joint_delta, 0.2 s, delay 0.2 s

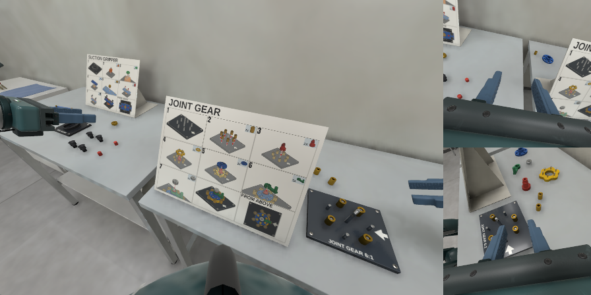R joints 79 115 -87 108 -34 63 -80, 327 -438 992, 46 67 -58, 82 -57 0, 38. L joints -1 74 25 117 -88 56 -7, 483 361 1096, 78 -42 -47, -47 -88 1, 54. Torso joints 358. Base. Camera 114 0 1296, 77 0 -64, 1 -100 0

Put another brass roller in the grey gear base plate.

R499498500499499500501500 L501501497499501498499500 B499564416
